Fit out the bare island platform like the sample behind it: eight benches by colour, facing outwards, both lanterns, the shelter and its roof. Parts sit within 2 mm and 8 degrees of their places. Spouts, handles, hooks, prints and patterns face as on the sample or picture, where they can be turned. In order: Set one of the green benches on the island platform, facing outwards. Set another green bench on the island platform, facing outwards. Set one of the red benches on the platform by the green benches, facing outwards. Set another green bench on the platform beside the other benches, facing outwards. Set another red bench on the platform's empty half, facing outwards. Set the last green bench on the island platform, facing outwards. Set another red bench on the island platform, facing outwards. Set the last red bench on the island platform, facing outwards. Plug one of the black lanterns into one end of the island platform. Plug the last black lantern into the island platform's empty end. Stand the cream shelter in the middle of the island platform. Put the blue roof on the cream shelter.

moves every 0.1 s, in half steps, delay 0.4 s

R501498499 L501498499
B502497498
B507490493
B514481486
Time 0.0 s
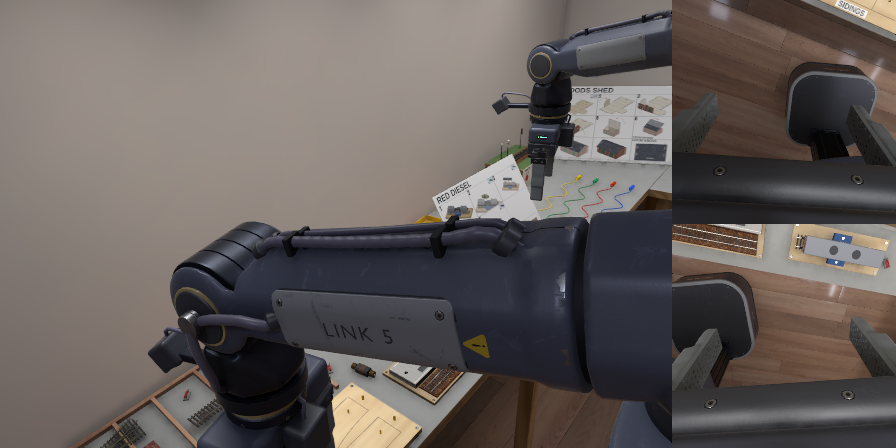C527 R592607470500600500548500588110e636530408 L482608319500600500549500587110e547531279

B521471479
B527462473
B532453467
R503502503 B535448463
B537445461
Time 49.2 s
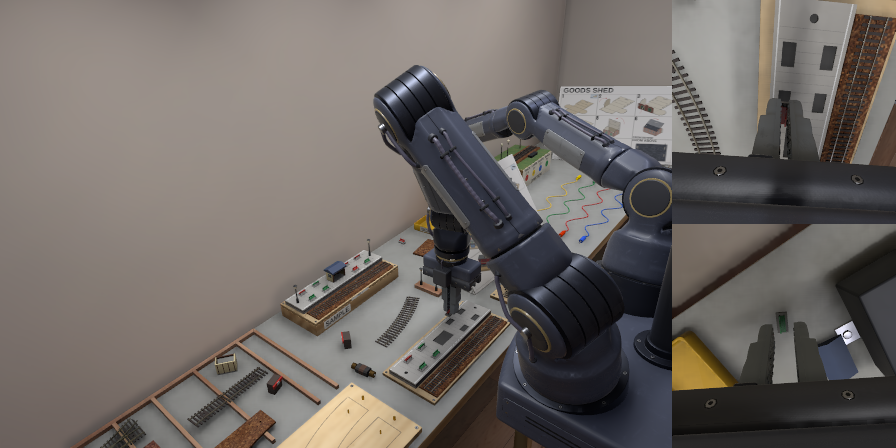C527 R578676600496599513594500533016e606587525 L548673464500600500572500430006e525550425

R501504499 L499510499
R501502499
hold
R500498497
hold
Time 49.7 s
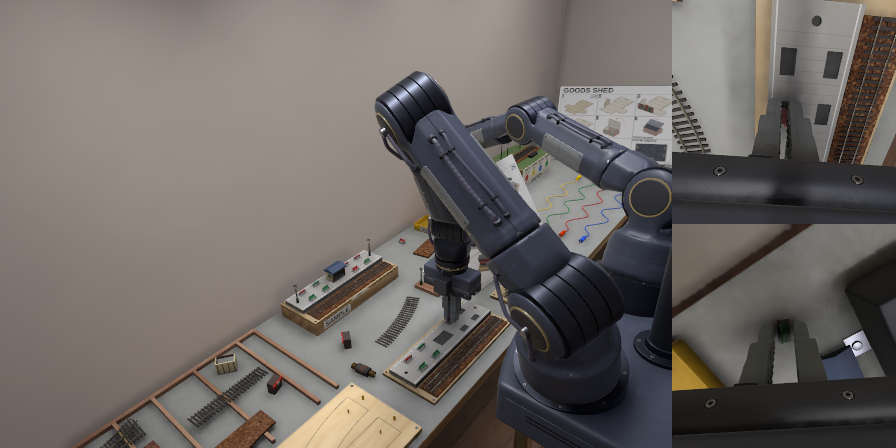C527 R577682600495599513594500534016e605591526 L548679464500600500571500430006e526553429

L500502497500500500508
hold
R500496497501500499490 L500500497
hold
R500498497500500500500
R501498499
R502496496500502500500 L500496500
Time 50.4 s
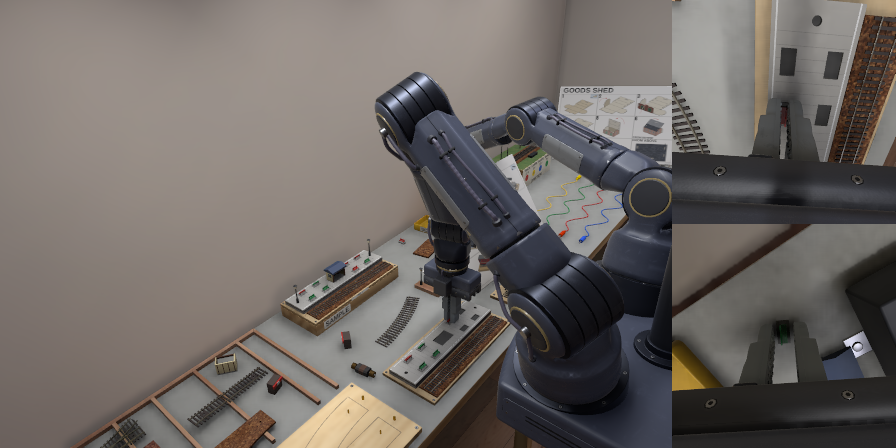C527 R577683600495599513594500534016e605591526 L548679464500600500571500430006e526553430

R501480489500508500500 L499482499
R497458476500514500500 L497462494
R485436454500524500500 L484446479
R474422432500532500500e466412444 L466438466500500500506
R461418417500538500500 L445444447
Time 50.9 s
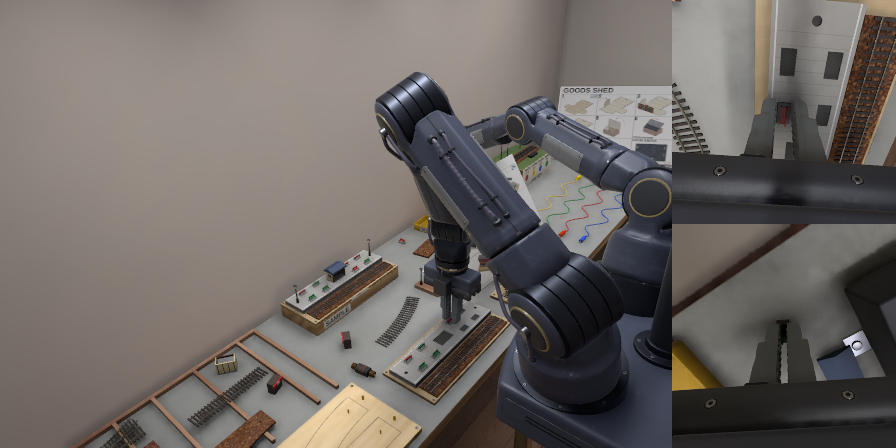C527 R577682600496599513595500533005e605591526 L548679465500600500571500430014e526553430

R450418411500542500500 L433452434
R441426408499542499500 L429464430
R434428403499542499500 L425470428500498500500
R433438402499542499500 L423476427
R433444399500542500500 L422482425
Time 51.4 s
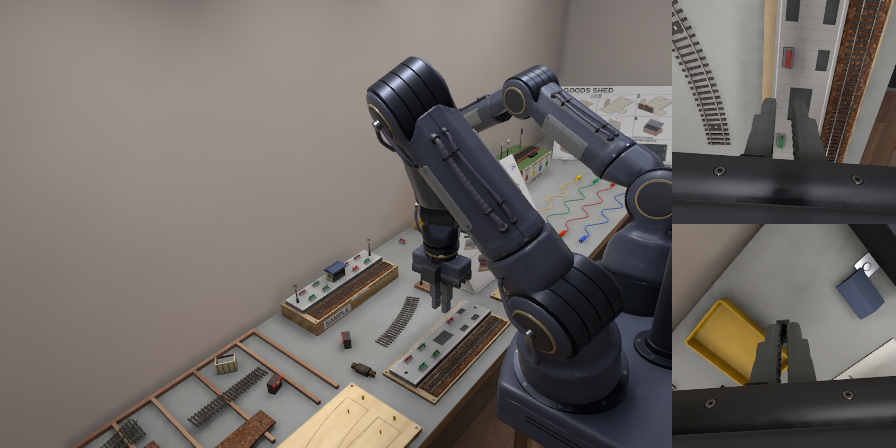C527 R571665586498599514600501507005e599572515 L540665457500600500571500430014e523545414

R436452396500542500500 L423488427
R435458389500544500500 L423494427
R440470382500544500500 L430500431
R448478380500542500500 L442508442
R460488377500538500500 L460516461
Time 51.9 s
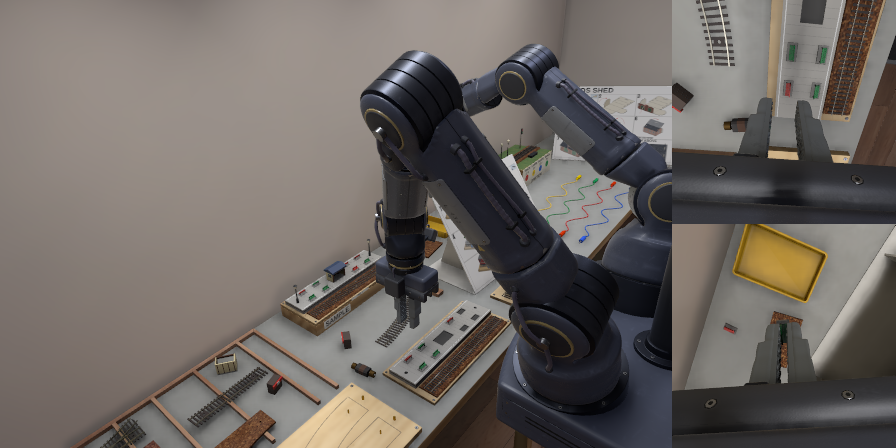C527 R554649561504599514595500470005e590558494 L520659438500600500572500430020e520540390

R469498369499534501500e482488411 L476518476
R484512372499524501500 L492512491
R497522368500518500500
R513532370
R525540375 L503498500
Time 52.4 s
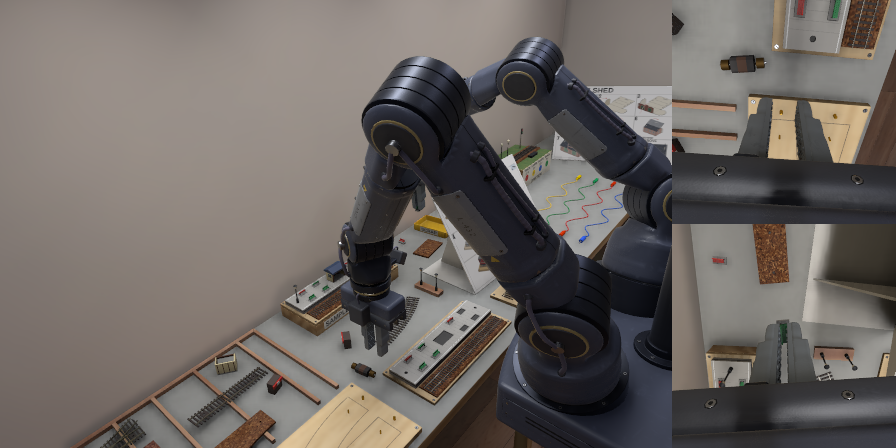C527 R541643530509599512578500438005e583552472 L505661424500600500572500430020e520540379

R537546383497500500500
R547552388
R555556394
R562558399
R561554413
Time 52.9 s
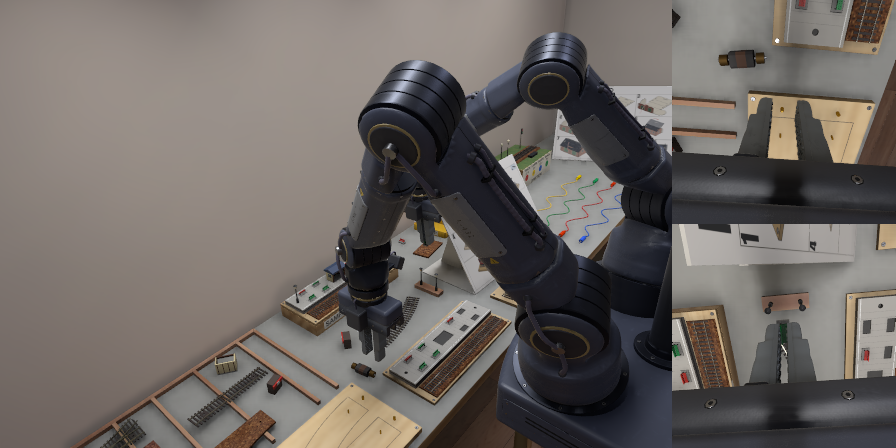C527 R542651497510599511571500430005e584548450 L504662423500600500572500430020e519540379

R556548428
R545536449
R533524465
R518512481
hold
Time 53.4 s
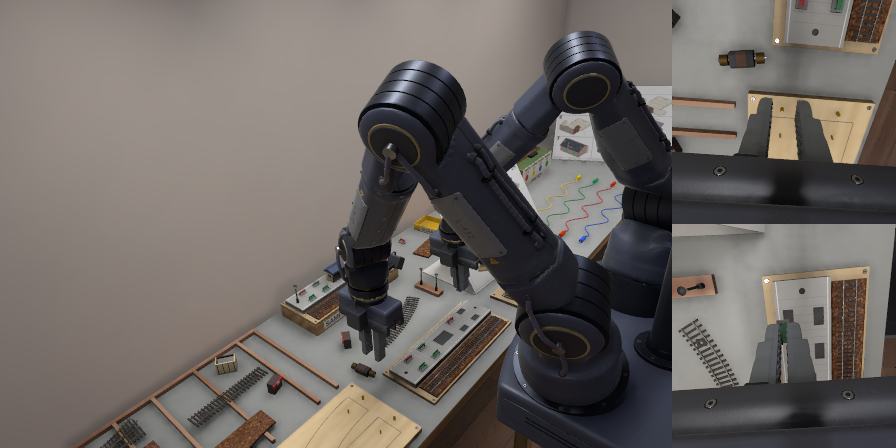C527 R555664473510599510571500430005e588546435 L504662423500600500572500430020e519541379

hold
hold
hold
hold
L504498502
L505498503
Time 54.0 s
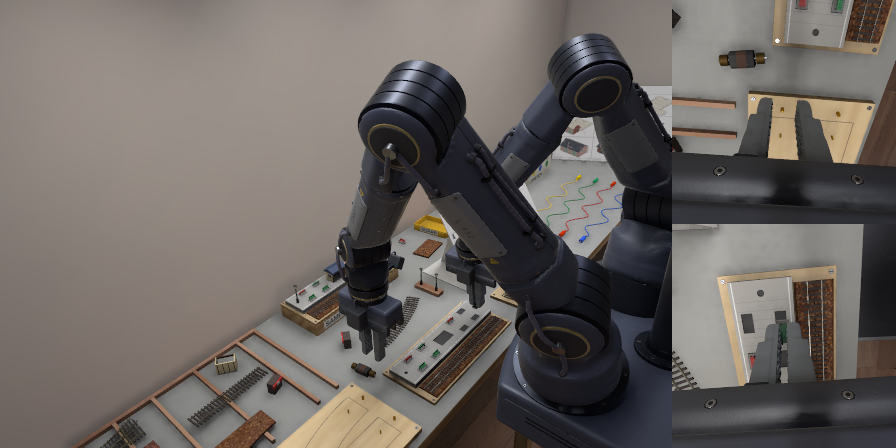C527 R562670465510599510571500430005e589547431 L504662423500600500572500430020e519541379

hold
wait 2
R501514501
R501526501500498500500
R500532503
R501530501
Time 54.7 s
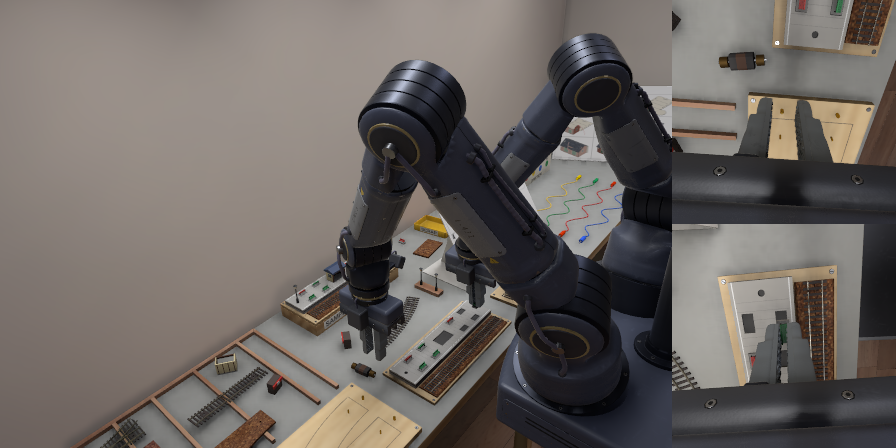C527 R562670465510599510571500430005e589547431 L504662424500600500572500430020e519541379

R501524501
R503518500
R501512499
R503510500
R503506500
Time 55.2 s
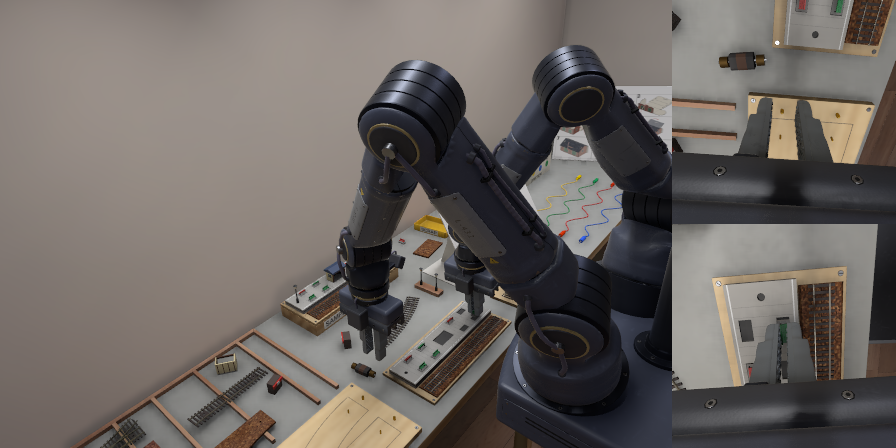C527 R561676465510599510572499431005e584550432 L504662424500600500572500430020e519541379

R503506500
hold
hold
R503500500
hold
hold
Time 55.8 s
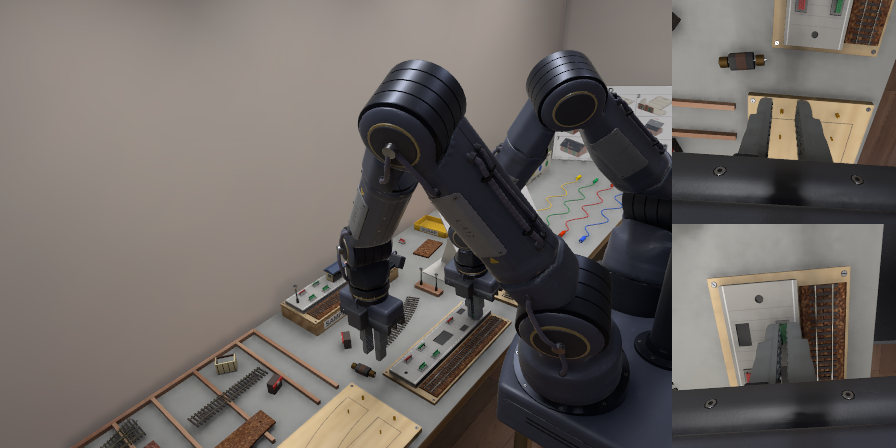C527 R561678465510599510572499431005e582552433 L504662424500600500572500430020e519541379

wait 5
R503500500500500500510
R503502500500500500509
R503504500
hold
R500496500
R496478504
R487460512501496501500
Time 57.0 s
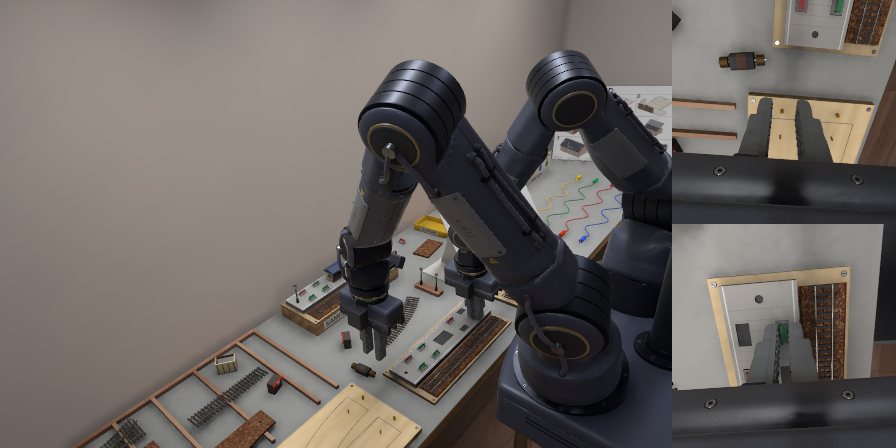C527 R561678465510599510572499430008e582552433 L504662424500600500572500430020e519540379

R463448531501490501500
R441444551500482500500
R427440568500470500500
R424438579500460500500
R425442587500454500500
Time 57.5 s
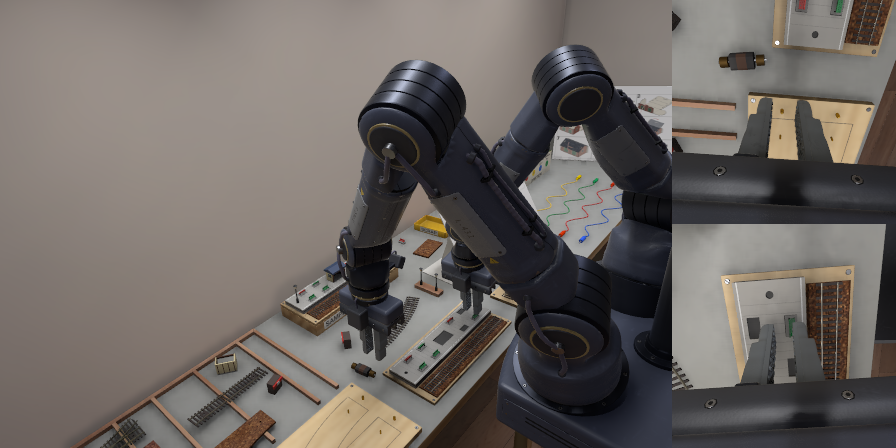C527 R559674467510599510573500432014e584550433 L504662424500600500572500430020e519541379

R427448592500452500500
R432456601500450500500
R439464606501450501500
R448474616500450503500
R458488615499450501500
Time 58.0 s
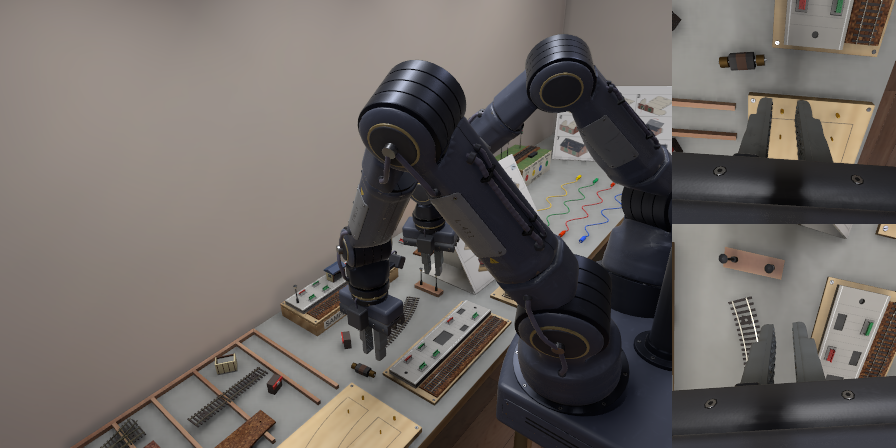C527 R542660484507599512589499454014e584548444 L504662424500600500572500430020e519541379

R471502623500450500500
R482514624501448501500
R496528622501450501500
R508540617501450501500
R522554614500450500500
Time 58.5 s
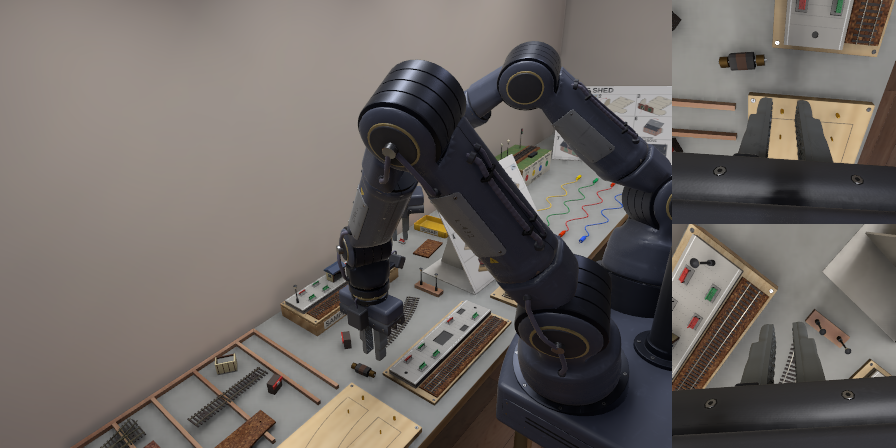C527 R526652512501599513600500497014e581552466 L504662424500600500572500430020e519540379

R531558606500450500500
R533558591501454501500
R531552574501460501500
R526540550501472501500
R521528532500480500500
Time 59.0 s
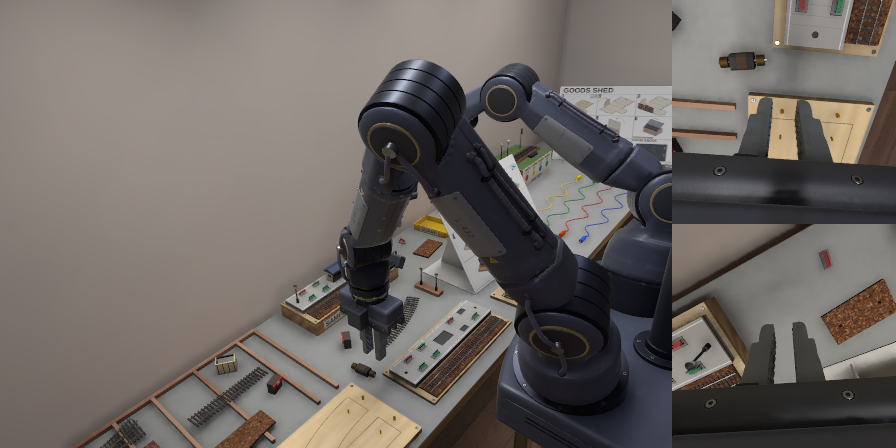C527 R526662546495599512589499545014e581565491 L504662424500600500572500430020e519540379

R511514515
hold
R501498499501500501500
hold
hold
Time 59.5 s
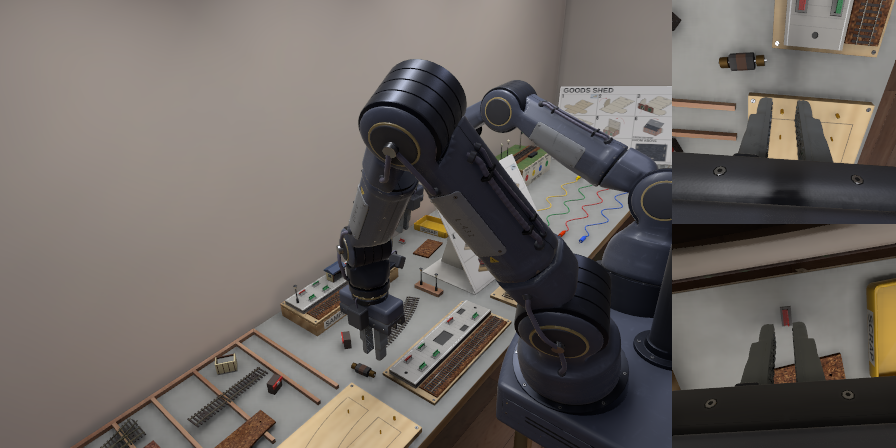C527 R533673561491599510574500568014e586576506 L504662424500600500572500430020e519540379

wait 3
R500498500
hold
hold
R501502499
R501516499
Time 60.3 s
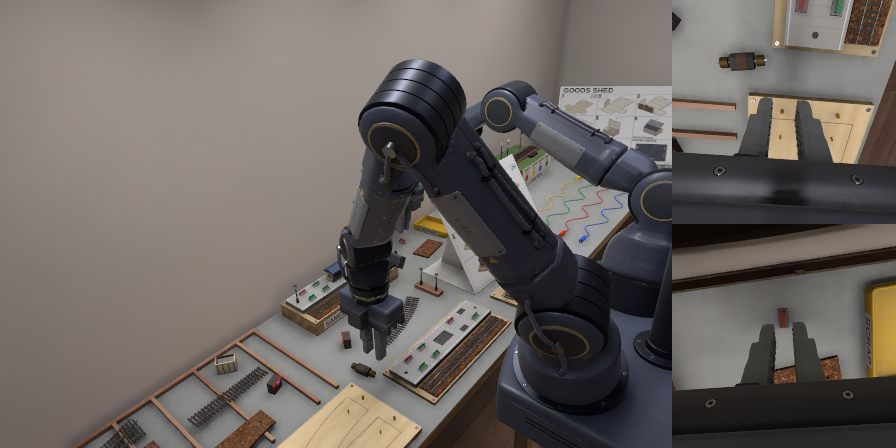C527 R533674561491599511573500568014e586576507 L504662424500600500572500430020e519540379

R501530499
R500536500
R500532500
R501524499
R501514499
R501506499
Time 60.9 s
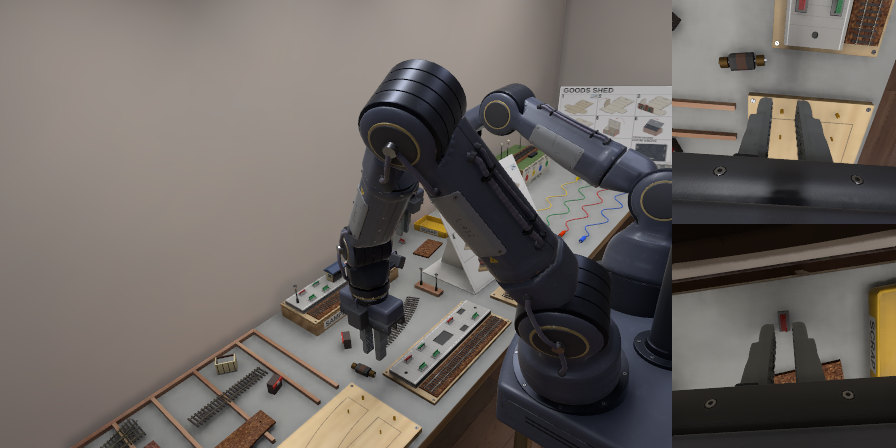C527 R533677561491599511573499568014e586578507 L504662424500600500572500430020e519540379

hold
hold
hold
R501498499500500500492
hold
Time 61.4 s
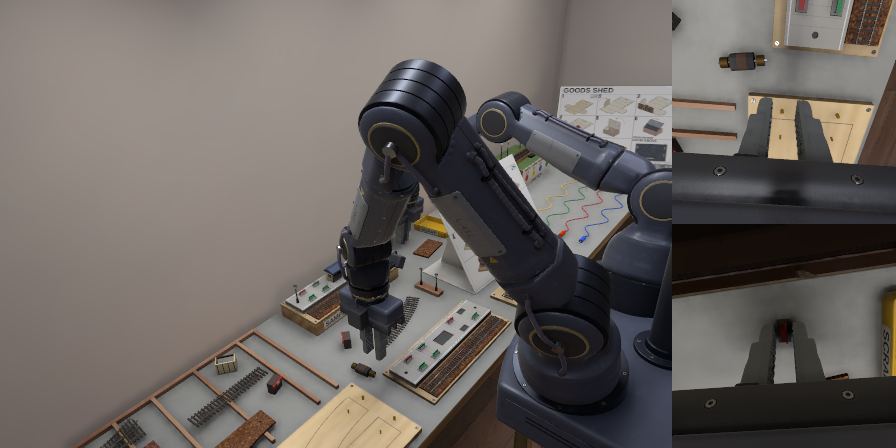C527 R532683561491599511573500568014e585582508 L504662424500600500572500430020e519540379

hold
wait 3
R499488496500504500500
R494472487500512500500
R485452468500524500500
R476436443500534500500
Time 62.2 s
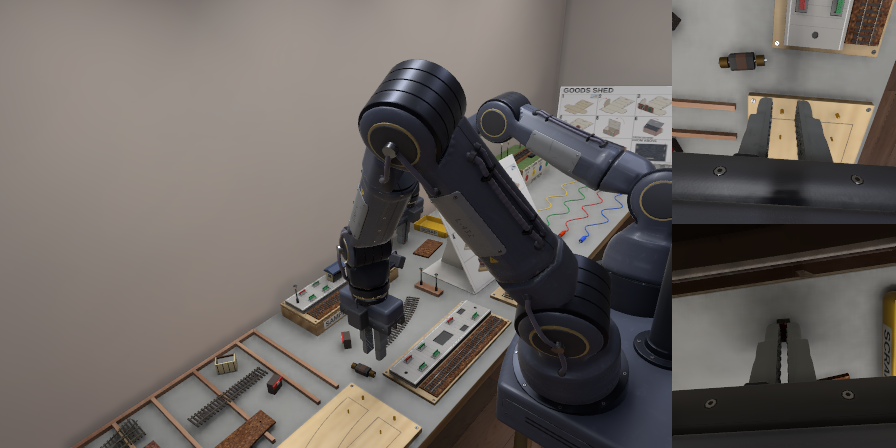C527 R532683561491599511573500568005e585582508 L504662424500600500572500430020e519540379

R470428422500542500500
R471424405500548500500e475438412
R480430394500550500500
R490440388500550500500
R501452381500550500500
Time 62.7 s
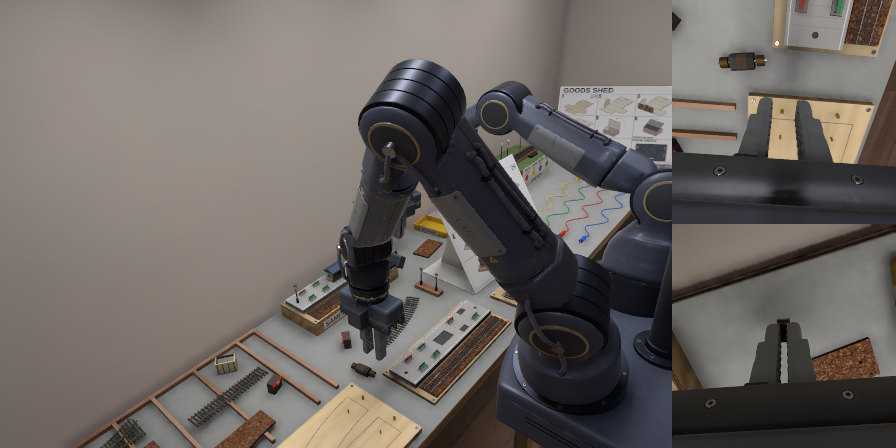C527 R528672553493599512585500553005e583575502 L504662424500600500572500430020e519540379

R512462376500552500500
R525478375497550500500
R536492376497550500500
R549506375500552500500
R557516381500552500500
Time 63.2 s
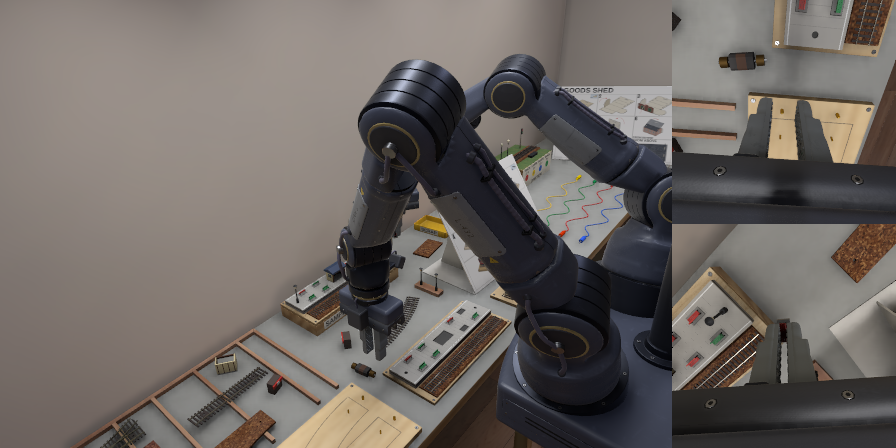C527 R525657524499599515599500511005e579559478 L504662424500600500572500430020e519540379

R564528389500550500500
R568538393499550499500
R572542406499548499500
R568542423500544500500
R560540444500536500500
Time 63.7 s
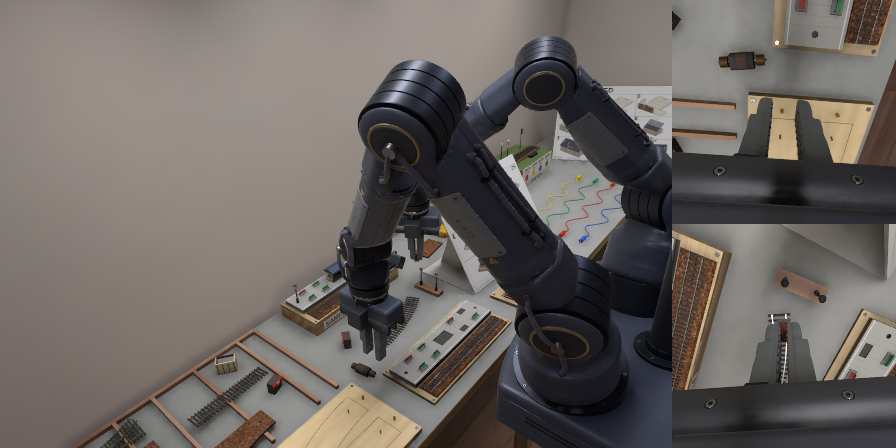C527 R536657493504599513594500466005e582549453 L504662423500600500572500430020e519540379

R546532464500526500500
R531520483499514501500
hold
R504500499500502500500
hold
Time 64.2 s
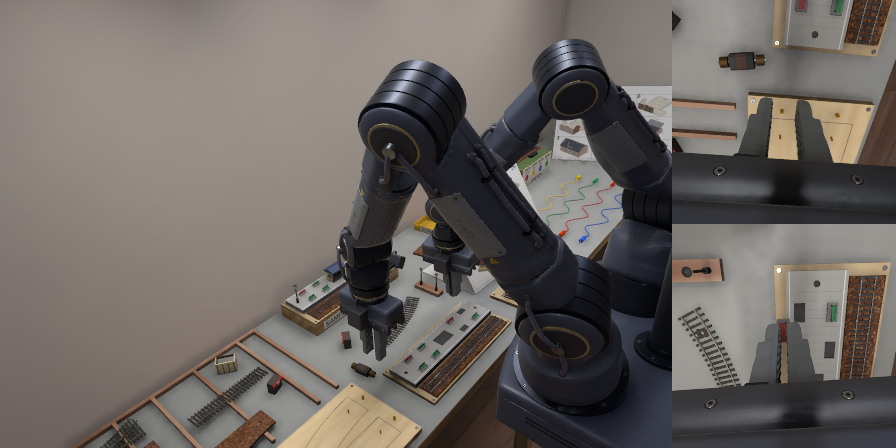C527 R552668473510599511575500433005e585549436 L504662423500600500572500430020e519541379

hold
hold
R504512502
R504526502
R503532500
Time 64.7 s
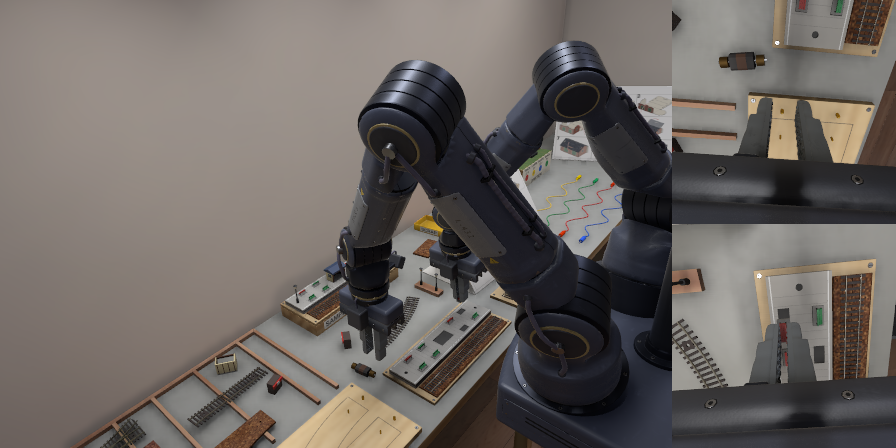C527 R554670471510599510571500430005e585549435 L504662424500600500572500430020e519541379

R501530499
R503522500
R501516501
R503512500
R501512499
hold
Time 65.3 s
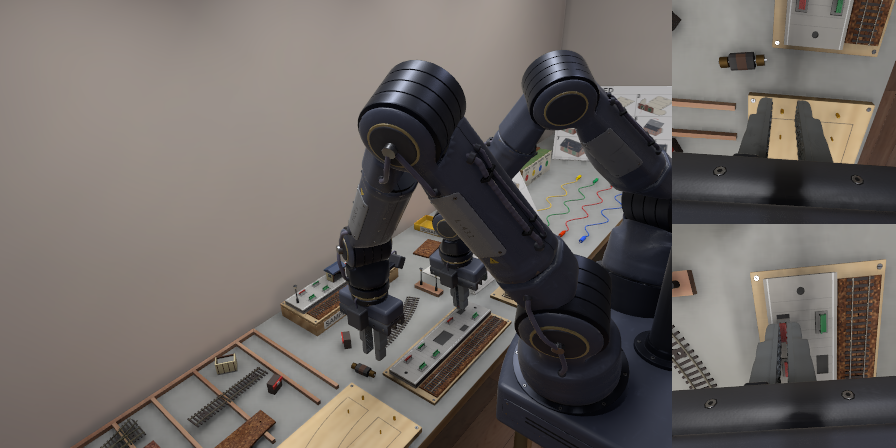C527 R555676471510599510571500430005e581552436 L504662424500600500572500430020e519541379

hold
hold
R503500500
hold
hold
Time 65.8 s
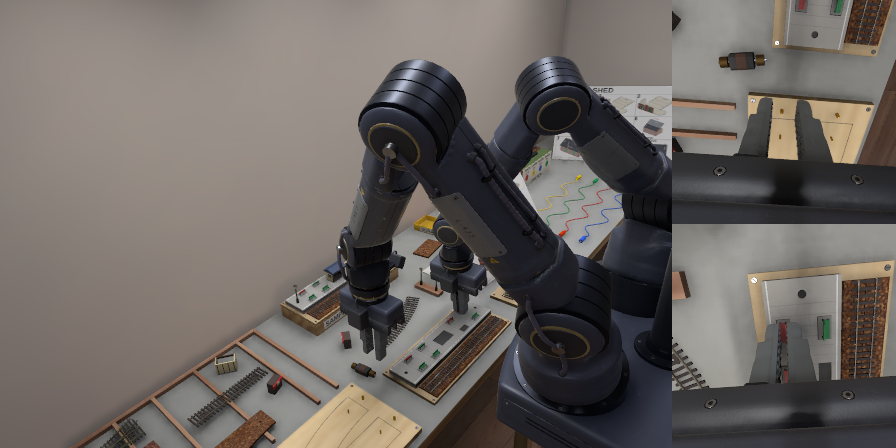C527 R555679471510599511571500430005e579554437 L504662424500600500572500430020e519540379

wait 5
R503500500500500500510
R503502500500500500509
hold
R501504499
hold
hold
R503496500
R506480497
R516462491
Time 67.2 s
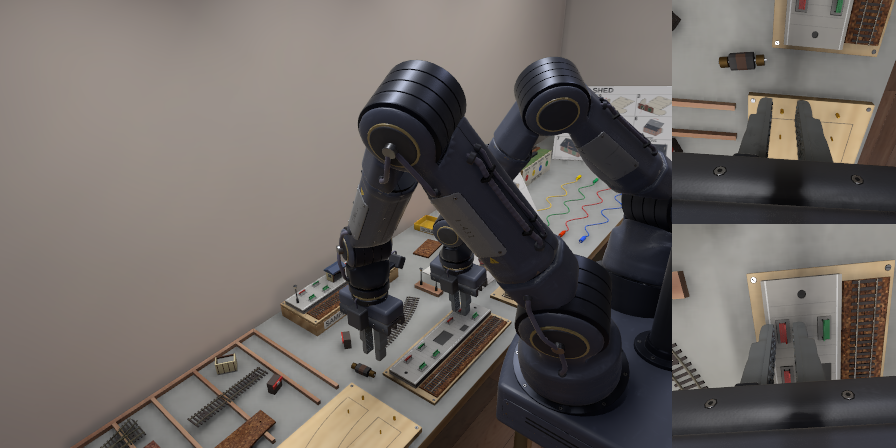C527 R555679471510599510572500430014e579554437 L504662424500600500572500430020e519541379

R539448478499504501500
R564442469499510501496
R586440473499516501500
R599442484499522501500
R603446501497524503500
R608450516497526503500
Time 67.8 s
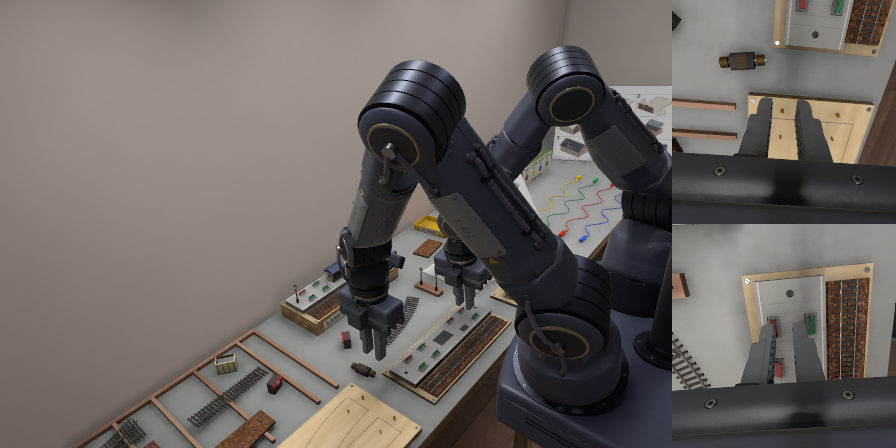C527 R558673469510599510571500429014e585549435 L504662424500600500572500430020e519541379

R607458530499526501500
R607464538499528501500
R605470548500528503500
R605476557500528503500
R601486565500528503500
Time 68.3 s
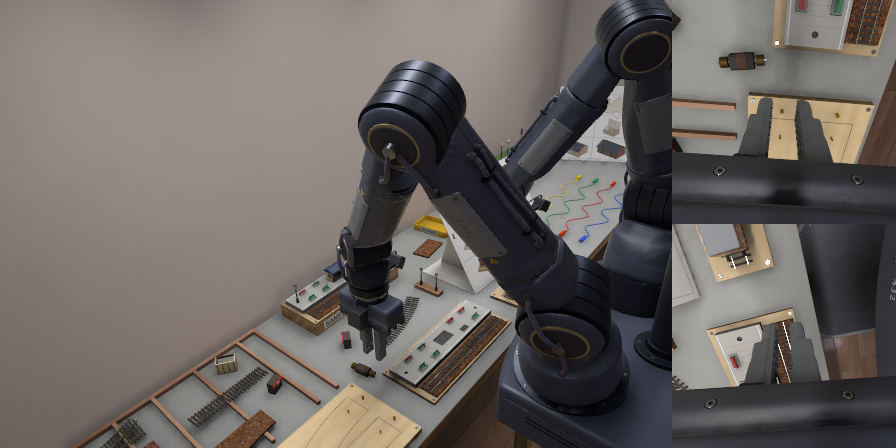C527 R582658467509599506556500417010e608534434 L504662424500600500572500430020e519541379

R594496572500528503500
R588506580500528503500
R579516585501526501500
R564526583501524501500
R544532573501520501500e477514594
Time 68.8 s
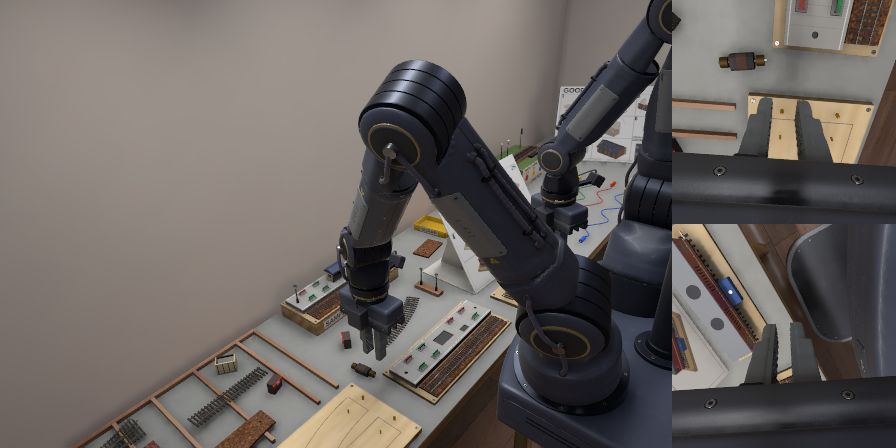C527 R606652478507600502537500407010e628527443 L504662424500600500572500430020e519541379

R530538570501520501500e462522593
R519548566503518500500e450532596
R507554561501518501500e454540598
R498560558503520503500e461548597
R489564553501520504500
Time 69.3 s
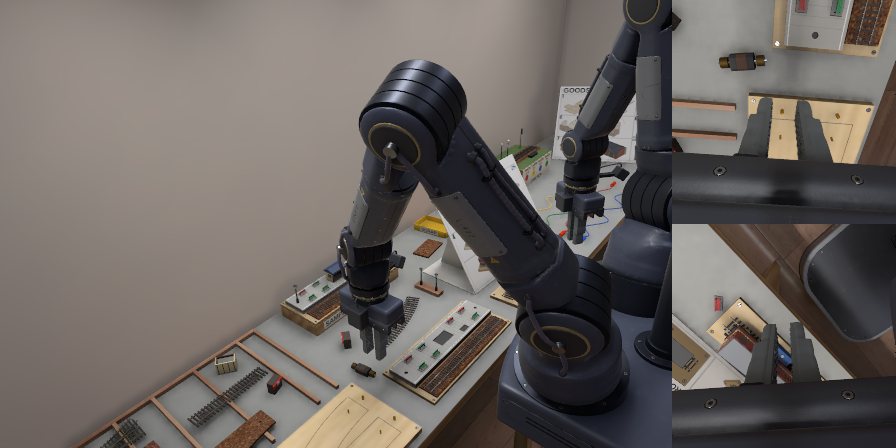C527 R625655497503600500515499401010e629527465 L504662424500600500572500430020e519541379

R482562543501518504500
R483546529500514503500
R488528516501510501500
R493512507
hold
